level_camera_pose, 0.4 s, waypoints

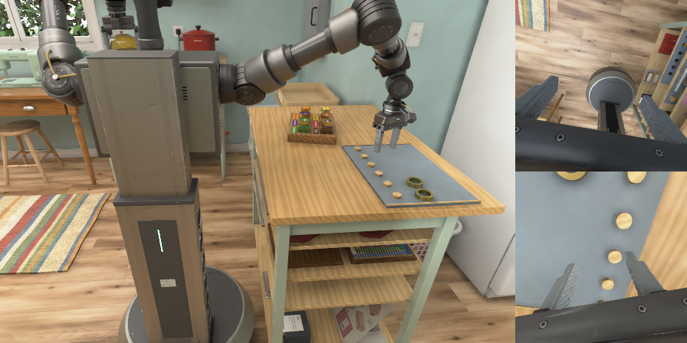R 437 459 997, 0 100 0, -88 0 -47, 64. L -549 209 1401, 0 100 0, 100 0 6, 110. Base. Camera 1390, 0 49 87, 100 -1 0
R609615499500600500412500453064 L363552600500600500600500506110 B500500500

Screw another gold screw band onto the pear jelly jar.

R627623472500600500437500423064
